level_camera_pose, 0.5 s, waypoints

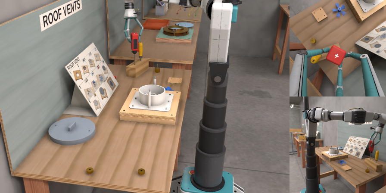R -75 620 2091, 10 96 -28, -96 2 -27, 29, tips 0 -35 198, 3 13 193, -3 13 194. Base. Camera 850, 0 43 90, 100 0 0
R481655773510596472404502473029t500500500i500500500m500500500 B500500500

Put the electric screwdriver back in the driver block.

R481660773508595471402502479038t500552481i470472479m530472478 B500499500
